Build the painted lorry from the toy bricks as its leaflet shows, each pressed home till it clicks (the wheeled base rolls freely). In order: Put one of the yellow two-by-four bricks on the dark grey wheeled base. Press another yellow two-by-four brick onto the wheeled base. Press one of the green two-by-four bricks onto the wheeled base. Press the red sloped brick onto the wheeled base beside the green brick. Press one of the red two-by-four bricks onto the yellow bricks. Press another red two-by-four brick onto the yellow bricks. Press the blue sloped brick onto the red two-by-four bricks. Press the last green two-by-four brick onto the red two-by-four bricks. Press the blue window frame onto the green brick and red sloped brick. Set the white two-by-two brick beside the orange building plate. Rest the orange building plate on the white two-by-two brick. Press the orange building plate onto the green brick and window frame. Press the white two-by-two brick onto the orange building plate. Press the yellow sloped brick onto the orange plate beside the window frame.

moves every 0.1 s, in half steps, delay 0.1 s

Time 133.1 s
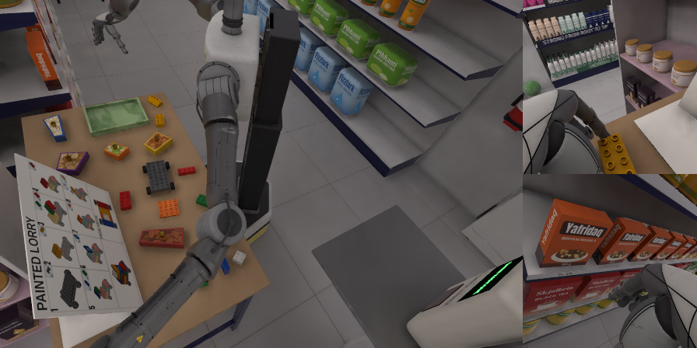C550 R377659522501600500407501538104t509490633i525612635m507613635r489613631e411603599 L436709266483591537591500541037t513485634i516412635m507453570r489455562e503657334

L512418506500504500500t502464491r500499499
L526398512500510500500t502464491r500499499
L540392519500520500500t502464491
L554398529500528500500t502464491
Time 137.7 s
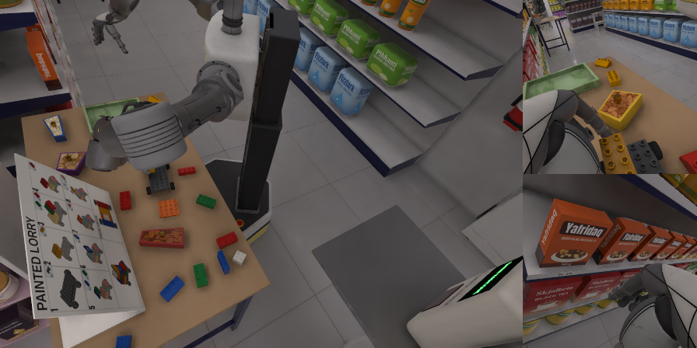C550 R377659522501600500407501538104t509490633i525612635m507613635r489613631e411603599 L433698410537592515537500407037t513485634i518412636m507452568r489454560e469591341

L508500504498496500500t503464491
L512502506498492500500t503464491
L510504506500494502500t503464491
L504508504t503464491
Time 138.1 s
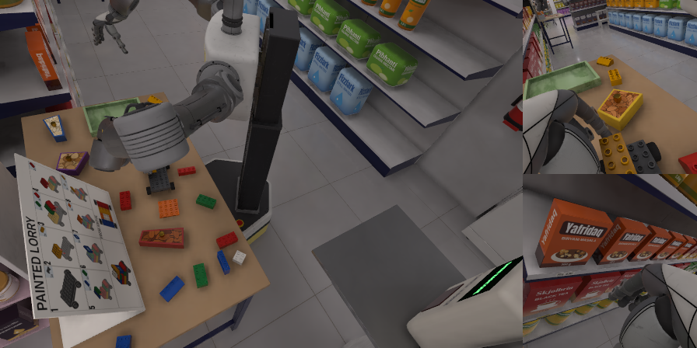C550 R377659522501600500407501538104t509490633i525612635m507613635r489613631e411603599 L435698411537592515540499408037t513485634i518412636m507452568r489454560e470591341

L502510502t503464491
L502508500t504464491
L502506500t504464491
L502506502t504464491
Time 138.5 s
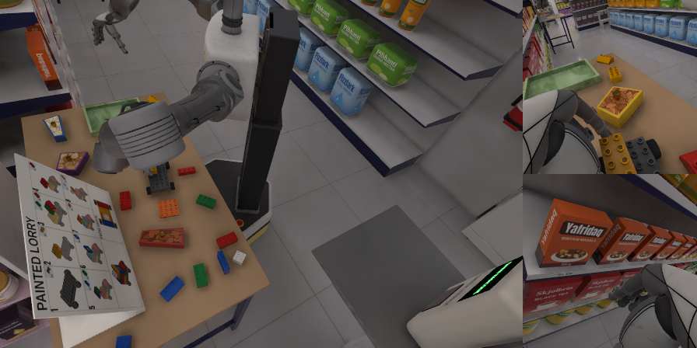C550 R377660522501600500407501538104t509490633i525612635m507613635r489613631e411603599 L435701411536592515540500408037t513485634i518412636m507452568r489454560e468591341

L502508502t504464491
L504508500t504464491
L504506500t504464491i501536491
Lt504464491
